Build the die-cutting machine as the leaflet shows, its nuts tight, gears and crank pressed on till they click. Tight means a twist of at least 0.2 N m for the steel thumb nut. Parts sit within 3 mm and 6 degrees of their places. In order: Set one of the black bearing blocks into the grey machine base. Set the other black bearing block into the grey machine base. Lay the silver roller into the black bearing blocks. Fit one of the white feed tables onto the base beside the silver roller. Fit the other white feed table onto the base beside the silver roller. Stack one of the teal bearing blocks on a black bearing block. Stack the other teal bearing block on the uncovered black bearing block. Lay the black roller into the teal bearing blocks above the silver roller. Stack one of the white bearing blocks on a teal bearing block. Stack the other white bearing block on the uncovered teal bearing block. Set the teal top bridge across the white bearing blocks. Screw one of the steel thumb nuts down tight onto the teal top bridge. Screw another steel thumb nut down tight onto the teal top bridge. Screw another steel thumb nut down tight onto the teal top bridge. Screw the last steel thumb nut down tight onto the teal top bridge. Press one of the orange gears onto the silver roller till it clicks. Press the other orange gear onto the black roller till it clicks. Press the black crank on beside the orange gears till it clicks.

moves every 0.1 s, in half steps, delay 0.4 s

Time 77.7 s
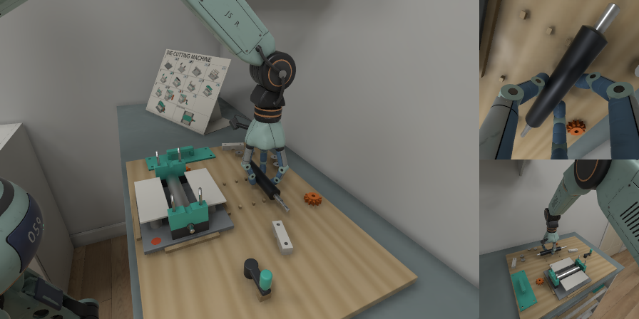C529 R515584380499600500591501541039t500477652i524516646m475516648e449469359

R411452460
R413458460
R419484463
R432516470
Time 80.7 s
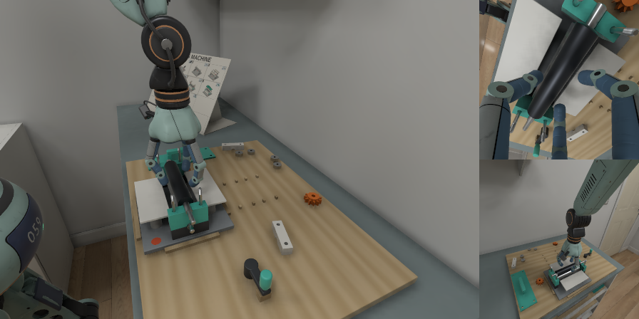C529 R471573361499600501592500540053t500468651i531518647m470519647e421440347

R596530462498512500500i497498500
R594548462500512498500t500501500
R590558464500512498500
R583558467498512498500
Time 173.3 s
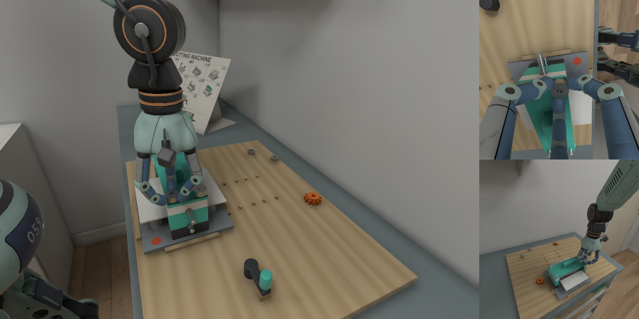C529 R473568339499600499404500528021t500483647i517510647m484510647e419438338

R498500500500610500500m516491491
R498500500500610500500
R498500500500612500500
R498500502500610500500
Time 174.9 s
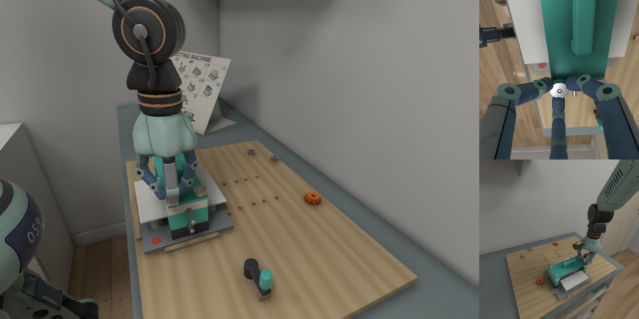C529 R472568338499600499596500472018t500484646i515509646m485508646e419438338

R502500500498610498500
R502498500498612498500
R502498500500610498500m516493491
R502500500500608500500
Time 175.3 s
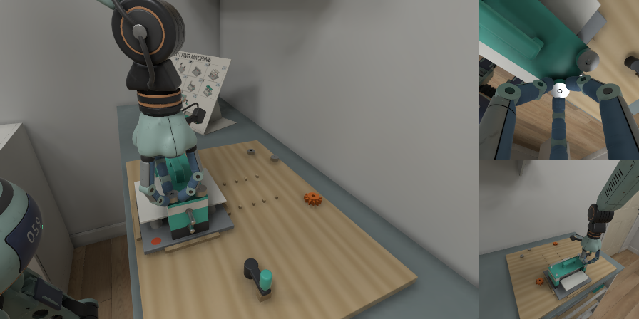C529 R472568338499600500546500411018t500484646i515509646m485508646e419438338

R502500500500610500500
R502500500498612500500
R500500498498610498500
R500500498500600498500
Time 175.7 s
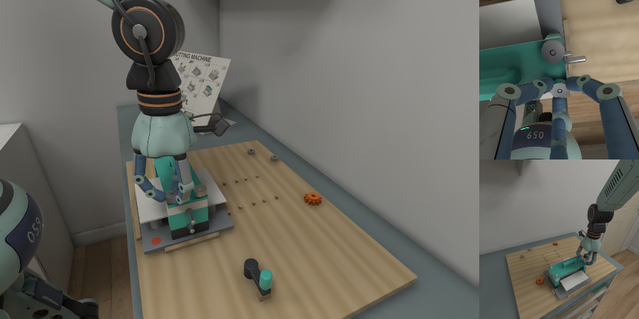C529 R472568339500600499466499406018t500484646i515509646m485508646e419438338

R500498498500564500500
R500500500500524500500
R500500500
hold
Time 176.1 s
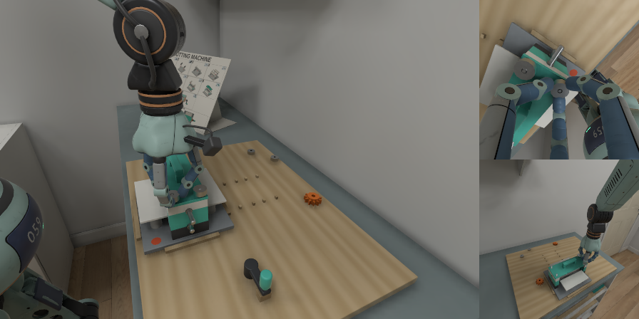C529 R473568339500600499408499461018t500484646i516509646m485508646e419438338

Rt500510495i487493493m512494494
R500498498500496500500t500503498i495498498m504498498
R500498498500492500500t500499500i501500500m499501500
R498500500500482500500t500497500i503501500m498502500
R500500500500468502500t500496500i504502500m497502500
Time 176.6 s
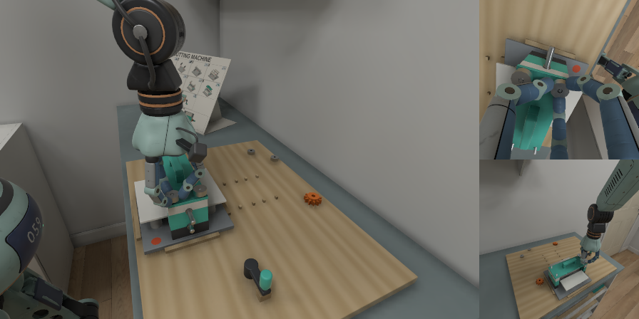C529 R473568339500600500402500479018t500484646i516509646m486508646e419438338

R500500500500436502500
R500500500500406500500t500497500
R500500500500392500500t500498500m498501500
R500500500500390500500t500498500
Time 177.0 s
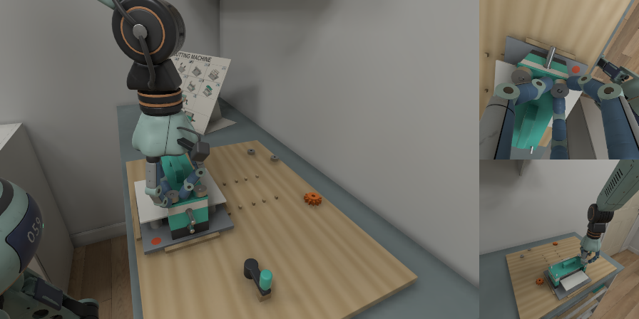C529 R473568339500600499404500472022t500482646i517510647m483509646e419438338

R500500500502390500500
R500500500502392502500
R500500500500390502500
R500500500500390500500
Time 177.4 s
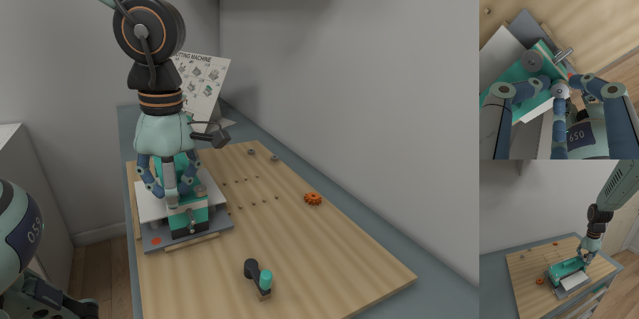C529 R473568339499600499438499422029t500478646i520511647m481511646e419438338

R500500500500388500500
R500500500500390500500
R500500500500390502500
R500500500500390502500
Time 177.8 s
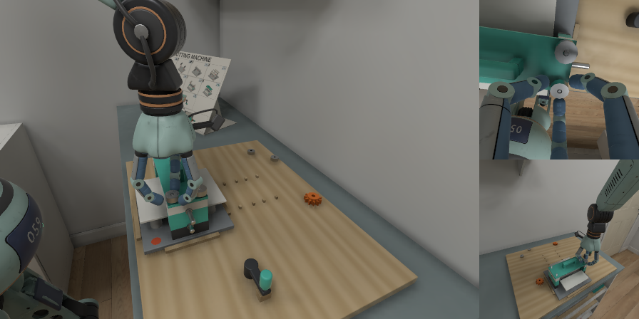C529 R473568339499600499514499401030t500477646i520511647m480512646e419438338

R500500500502392502500
R500500500502390502500
R500500500500388500500
R500500500500390500500
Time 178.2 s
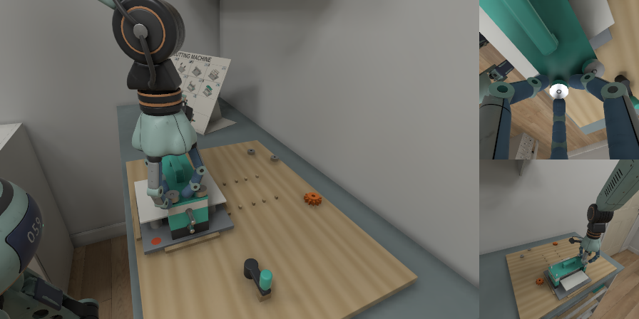C529 R473568339500600499576499435030t500477646i520511647m480512646e419438338

R500500500500392502500
R500500500500392502500
R500500500500392500500
R500500500502390500500
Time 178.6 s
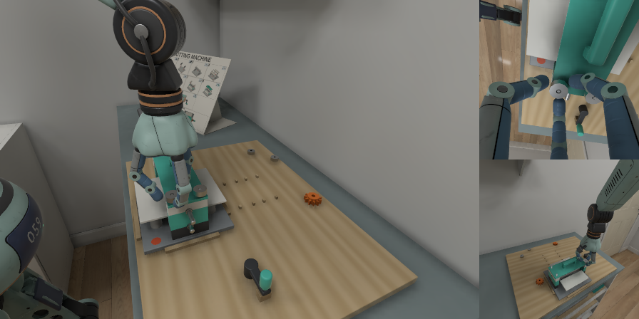C529 R473568339500600499598501522030t500477646i520511647m480512646e419438338

R500500500500390502500
R500500500500390502500
R500500500500388500500
R500500500500390500500
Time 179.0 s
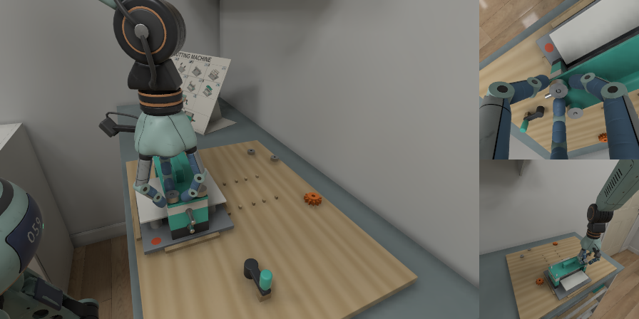C529 R473568339500600499551501586030t500477646i520511647m480512646e419438338

R500500500500390500500
R500500500500392502500
R500500500500390502500
R500500500502398500500
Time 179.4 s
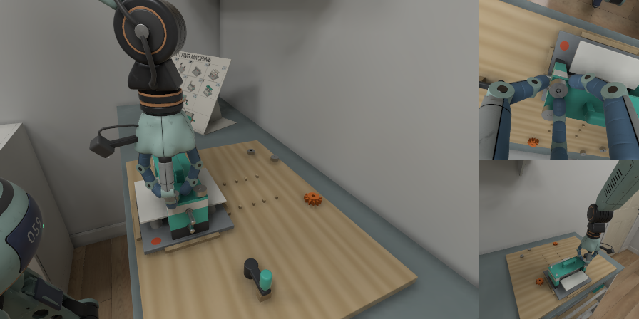C529 R473568339499600499482501598030t500477646i520511647m480512646e419438338

R500500500502436500500
hold
R500500500500496500500
hold
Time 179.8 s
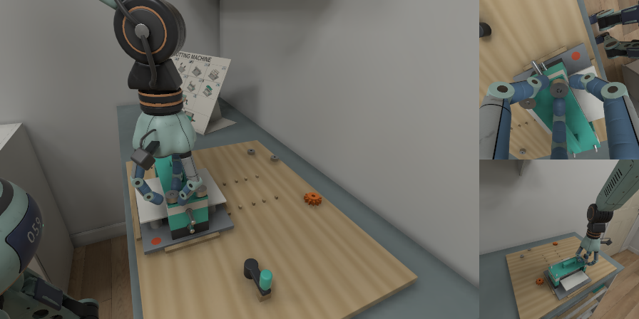C529 R473568339499600499415500553030t500477646i520511647m480512646e419438338

hold
R500500500500504500500t500505500i495497500m504497500
R500500500500510500500t500502500i498499500m501499500
R500500500500518500500t500505498i492496497m507496497
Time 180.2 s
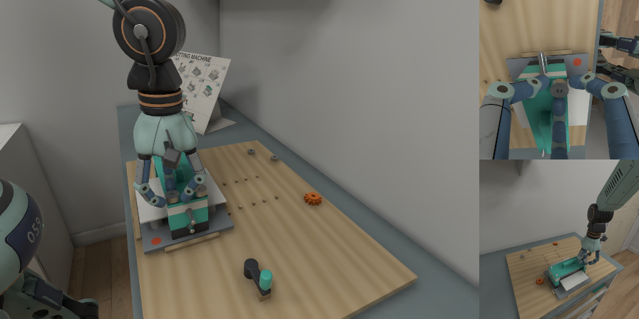C529 R473568339499600499402499517030t500477646i520511647m480512646e419438338

R500500500500532500500t500504500i499500500m504498500
R500500500498564500500
R500500500498594500500t500499500i497499499m500499500
R500500500500608500500t500504497i491495496m506495496
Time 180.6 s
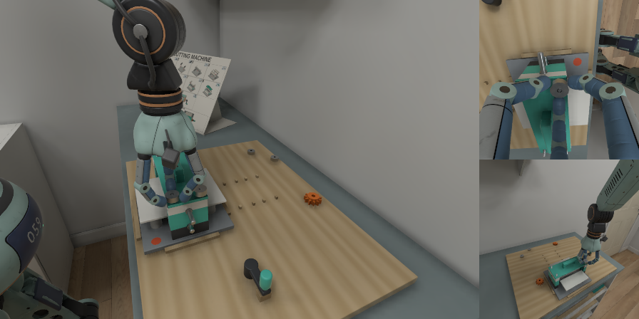C529 R473568339499600500402500520025t500480646i518510647m482510646e419438338

R500502498500610498500t500510495i485491492m513491492
R500500500500610498500t500513494i484491491m514491491
R500498500500610500500
R498500500500608500500
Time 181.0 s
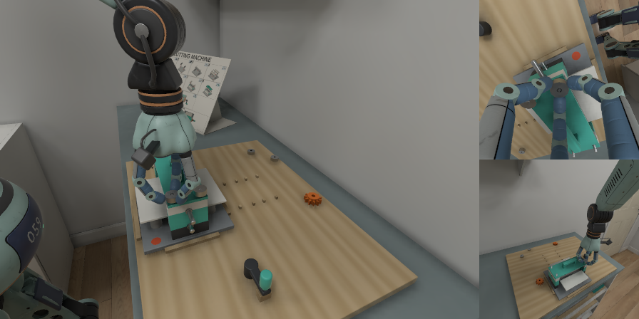C529 R473568339499600499421500561022t500481647i517510647m484510647e419438338

R498500500498610500500m514493492
R498498500500612500500
R498498500500612500500
R498500500500610498500
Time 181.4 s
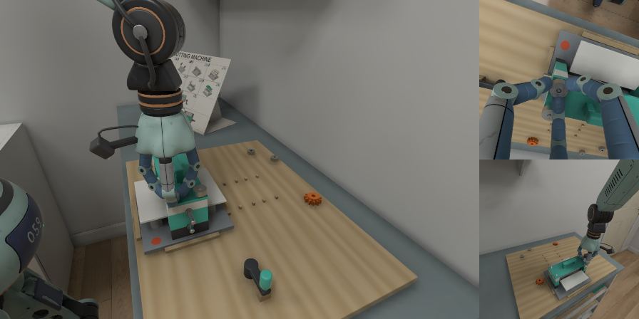C529 R473568339499600499490500600018t500482645i515509646m485507645e419438338

R500500502500610498500
R500498502500610500500i487491492
R500498502500612500500
R500500502498610500500
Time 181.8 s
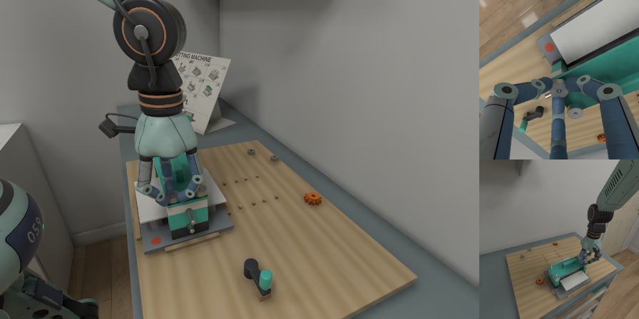C529 R473568338499600499566501575018t500482645i515509645m485507645e419438338

R500498502498608498500
R500498502500610498500
R500498502500612498500
R500498502500610500500
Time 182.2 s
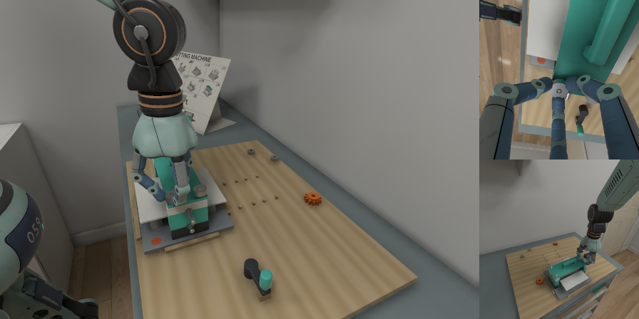C529 R473568338499600499600501501018t500482645i515509645m485507645e419438338

R502500502500610498500
R502500502500612498500
R502498502500612498500
R502498500500610500500
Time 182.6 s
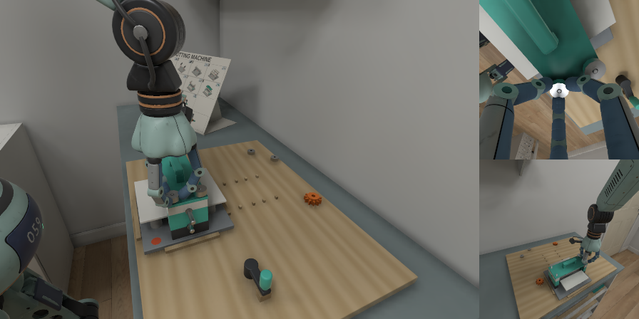C529 R472568338499600499576500435018t500482645i515509645m485508645e419438338

R502498500498608500500
R502500500498610500500
R502500500500610498500
R502498500500612498500
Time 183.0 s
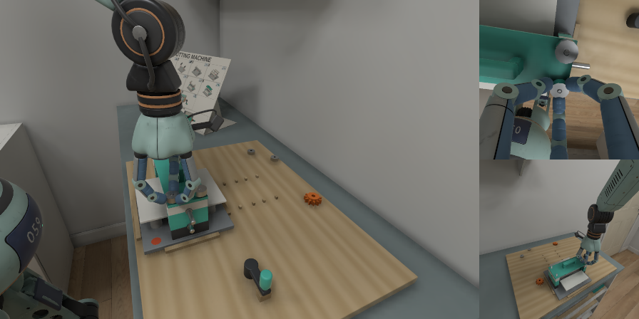C529 R472568338499600500494499400018t500483645i515509645m486508645e419438338

R500498500498604500500
R500498500498564500500
R500498500500524500500i487491493
Rt500509496i490492495m512494494
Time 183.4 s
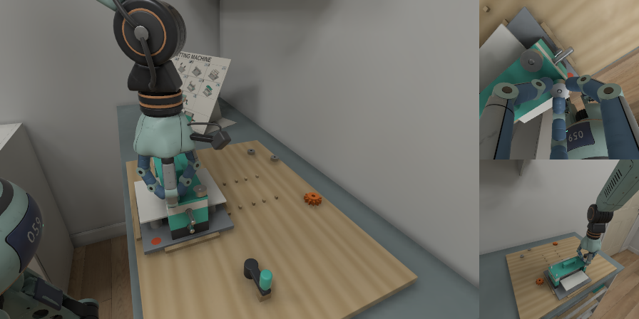C529 R472569339499600499424499435018t500483645i515509645m486508645e419438338

Rt500507496i492494496m509495495
hold
hold
hold
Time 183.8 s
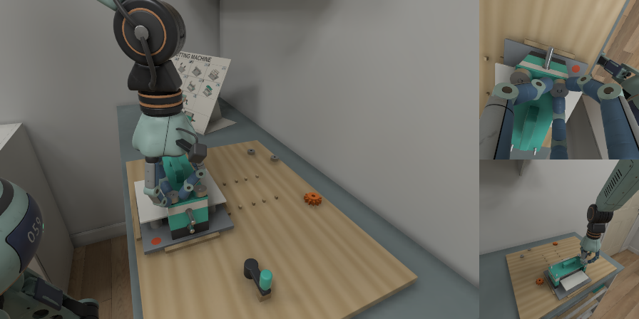C529 R472568339499600499402499480018t500483645i516509645m486508645e419438338

R500498498
hold
Ri491494496
Rt500510496i489493495m512494494
Rt500511495i488492493m513493492
R500498498500498500500t500506498i494496497m507496497
R500498498500494500500t500499500i501500500m500500501
R500498500500488500500t500498500i502501500m498501500
R500498500500478500500t500498500i502501500
R500498500500452500500
R500500500500420500500
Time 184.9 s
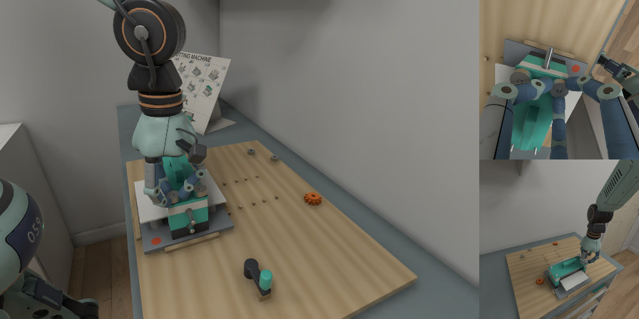C529 R472568339499600499402499480019t500482645i515509646m485508645e419438338

R500500500500398500500t500501500
R500500500500392500500
R500500500502388502500
R498500500502390502500
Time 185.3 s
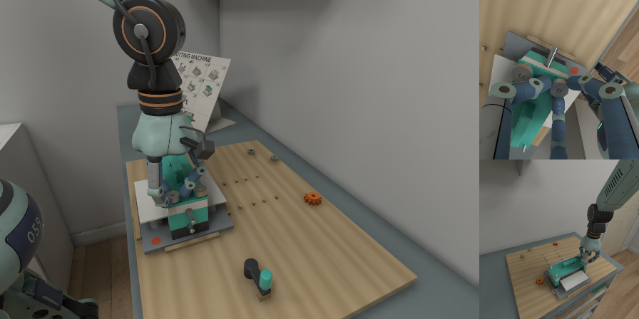C529 R472568339499600499408499460024t500480645i517510646m483509645e419438338

R500500498500390500500
R500500500500390500500
R500500500500390502500
R500500500500390502500
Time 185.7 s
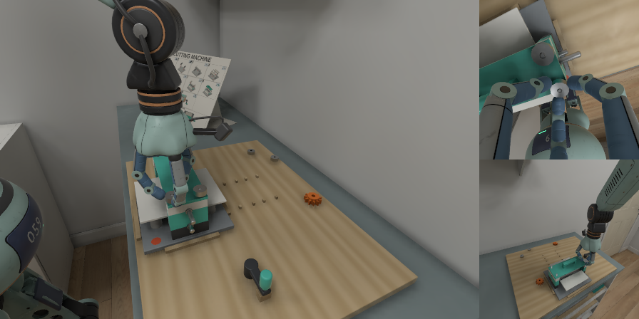C529 R472568339499600499463499407023t500481645i518510646m483509645e419438338

R500500500502390500500
R500500500502390500500
R500500500500390502500
R500500500500388502500
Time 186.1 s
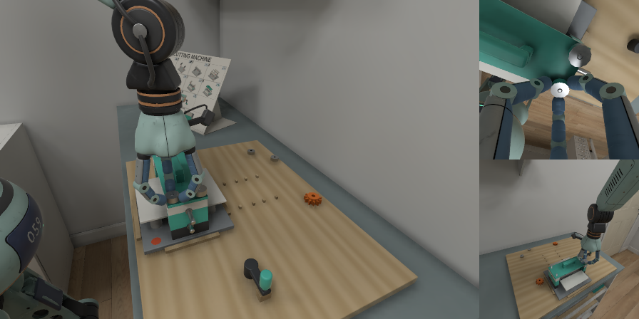C529 R472568338499600499543499410024t500480646i518510646m483509645e419438338

R502500500500390500500m501501500
R500500500500390500500
R500500500500390502500m501500500
R500500500500388502500
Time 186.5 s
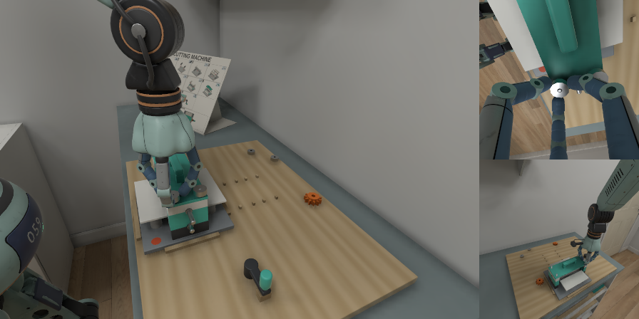C529 R472568338500600499592500460024t500481646i518510646m483509645e419438338

R500500500500388500500
R500500500500390500500
R500500500500390502500
R500500502500392502500
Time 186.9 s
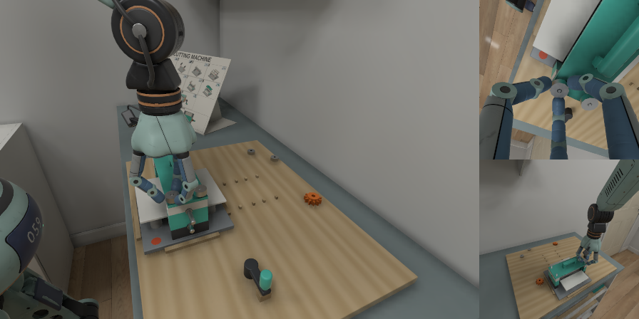C529 R472568338499600499587501549024t500480646i518510646m482509645e419438338

R500500502502390502500
R500500500502388500500
R500500500500388500500
R500500500500390500500t500500499
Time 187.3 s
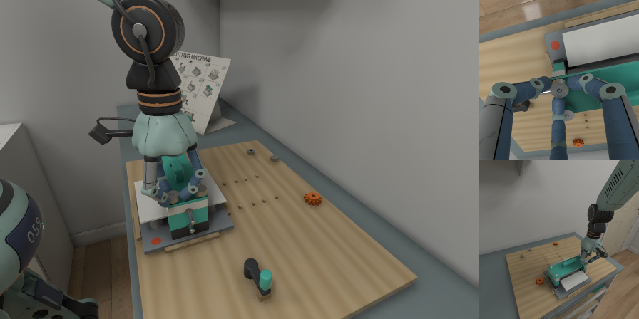C529 R472568338500600499523501597024t500480646i518510646m483509646e419438338

R500500500500390500500
R500500500500392500500
R498500500500414502500
R498500500500458502500
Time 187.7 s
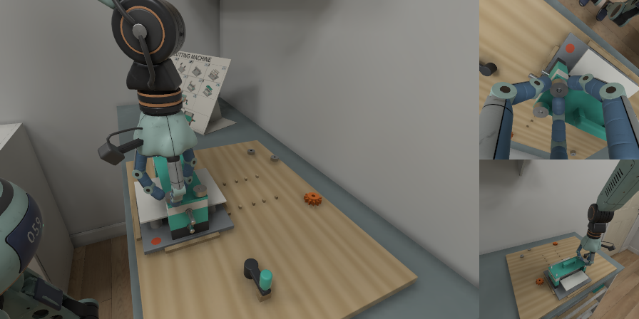C529 R472568338499600499444500583024t500480646i518510646m483509645e419438338

R500500500500488500500
hold
hold
hold
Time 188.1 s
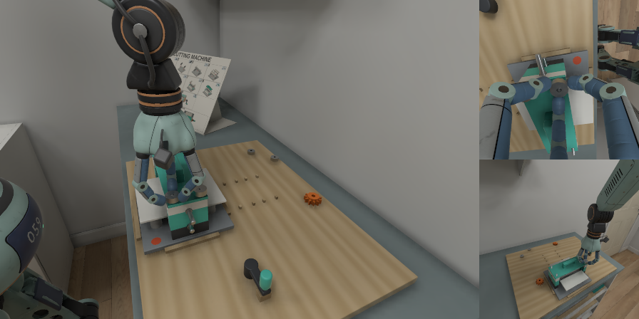C529 R472568339499600499403499522024t500480645i518510646m483509645e419438338

hold
R500502500
hold
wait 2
R500500500500504500500t500507502i497498501m502499502
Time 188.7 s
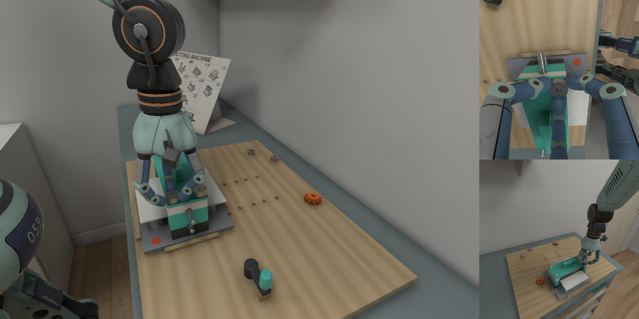C529 R472568339499600499402499517024t500480645i518510646m483509645e419438338

R500500500500508500500
R500500500500518500500t500497501i496498500m503499501
R500502500500532500500t500503498i495497497m505497497
R500502500500560500500t500511494i485492492m514491492
R500500500500586500500t500519491i478488486m521487486
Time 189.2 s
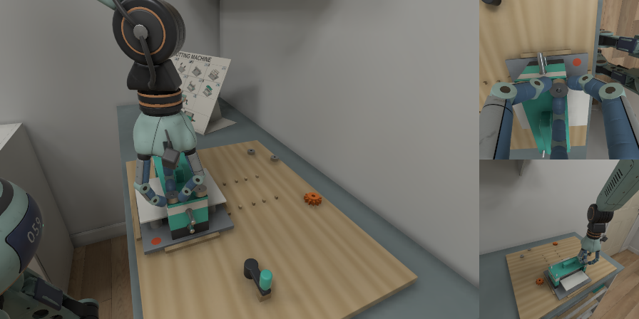C529 R472568339499600499402500519022t500482646i517510647m484509647e419438338

R500500500500600500500t500516493i481490489m518489489
R500500500498604498500t500517491i480489487m520487487
R500498500498604498500t500519490i478487485m522486485
R500498500500602500500t500520489i477486484m523485484
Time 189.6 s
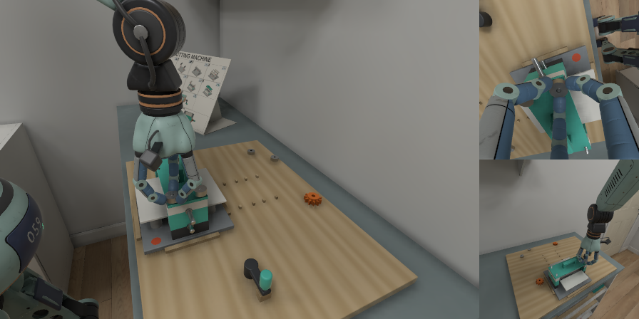C529 R472568339499600499414500551019t500482646i515508646m486509646e419438338

R500500500500602500500m522485484
R498500500500604500500
R498498500500602500500
R498498500500604500500
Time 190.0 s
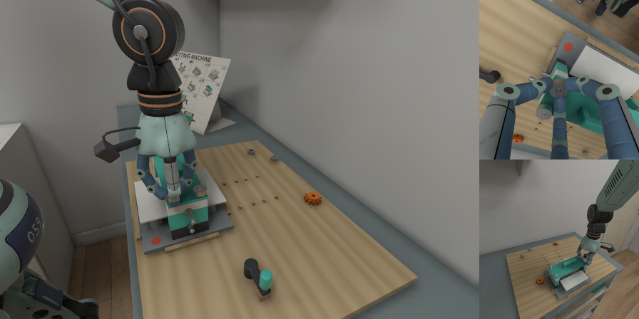C529 R473568339500600499473501596017t500483646i514508646m487509646e419438338

R498498500500604500500
R498498500500602498500
R498500502498602498500
R498498502500602500500
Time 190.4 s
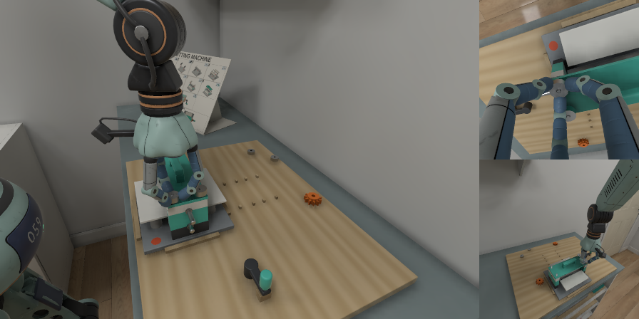C529 R473568339499600499538501592017t500483646i514509646m487509646e419438338

R498498502500602500500
R498498502500604500500
R498498502500602500500
R498498502500604498500
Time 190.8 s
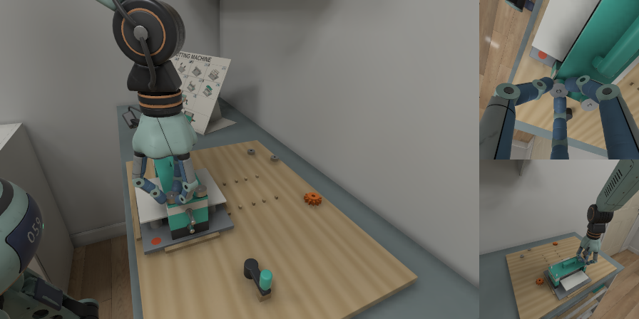C529 R473569338500600499595501531017t500483646i514509646m486509646e419438338

R500498502500604498500
R500498502500602500500i478486485m522483484
R500498502500602500500
R500498502498602500500
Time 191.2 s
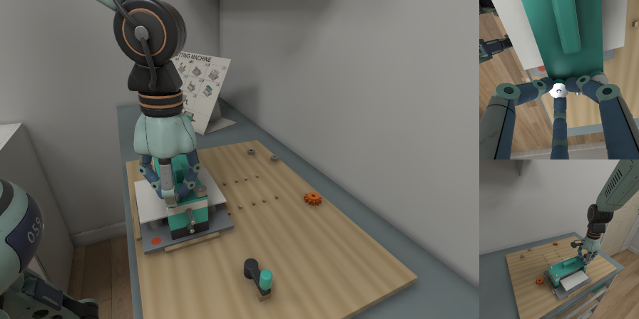C529 R473569338499600499590501457017t500483646i514509646m486510646e419438338

R500498502498590498500
R500498502500576498500
R500498502500572498500
R500498502500570500500
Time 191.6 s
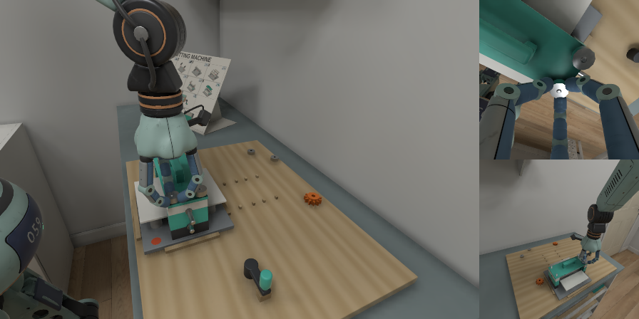C529 R472569338499600499535500406017t500483646i514509646m487510646e419438338

R502498502500570500500i475489485m519481485
R502498500500568500500
R504498500500570498500i473492484m517479485
R504500500498566498500
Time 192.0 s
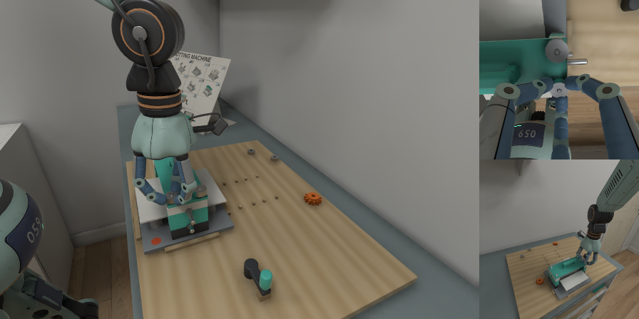C529 R472569338499600499478499402017t500483646i516507646m488511646e419438338

R502500498498552500500
R502500498500534500500i471494484m517482486
R502498496500526500500
R500500498500494500500i469495484
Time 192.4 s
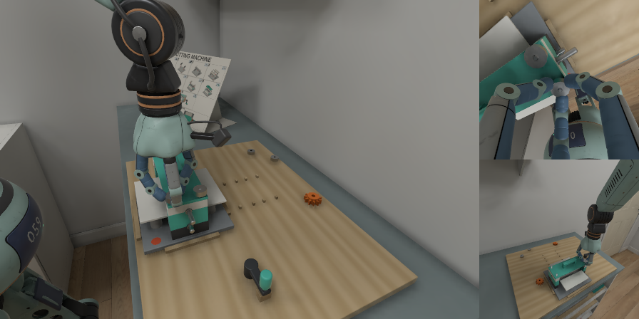C529 R472569339499600500434499425017t500484646i518506646m488509645e419438338

hold
R500500498500492500500
hold
Rt501519490i469496484m517484487
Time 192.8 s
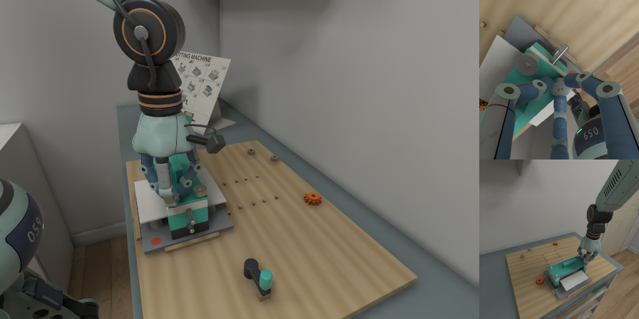C529 R472569339499600499419499442017t500484646i519505646m489508645e419438338

Rt500512495i482494492m511490493
R500498498t500502499i496499499m502498499
Rt500498500i501501500m499501500
R500498498t500497500i503502500m497501500
R502488500500498500500t500495500i503504500m494503500
R503468506500494500500t500495500i502505500m492503500
